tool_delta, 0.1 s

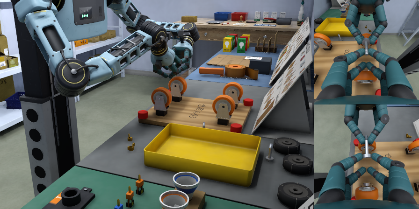R 44 312 1236, 26 73 63, 92 0 -38, 17, tips 18 -15 131, 19 18 130, -19 9 129, -19 -9 129. L 70 311 1300, -33 50 -80, -92 0 38, 3, tips 19 9 131, 19 -10 131, -19 -8 131, -19 5 131. Base. Camera 1316, 0 34 94, 100 1 0

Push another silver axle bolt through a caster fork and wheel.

R500500500500500500485t500506498i500491497m500496499r500504499 L500500500500500500499t500501500i500499500m500499500r500499500 B500500500
